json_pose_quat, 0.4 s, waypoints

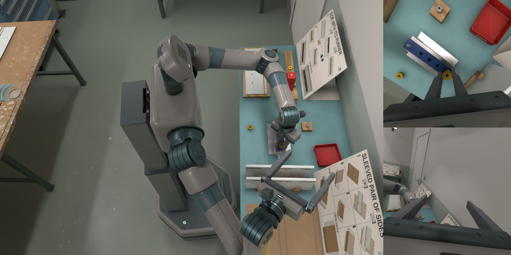R 446 -365 1416, 73 67 -12, 68 -71 18, 128. L 499 -48 931, 1 0 -100, 61 -79 0, 29. Base. Camera 172 -716 2300, -6 52 -85, 99 -8 -12
{"right": {"position": [0.446, -0.365, 1.416], "rotation": [0.184, -0.670, -0.331, -0.638], "gripper": 0.128}, "left": {"position": [0.499, -0.048, 0.931], "rotation": [0.001, 0.947, 0.322, 0.003], "gripper": 0.029}, "base": [0.000, 0.000, 0.000]}

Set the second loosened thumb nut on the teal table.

{"left": {"position": [0.498, -0.049, 0.940], "rotation": [-0.001, 0.801, 0.599, -0.001], "gripper": 0.001}}
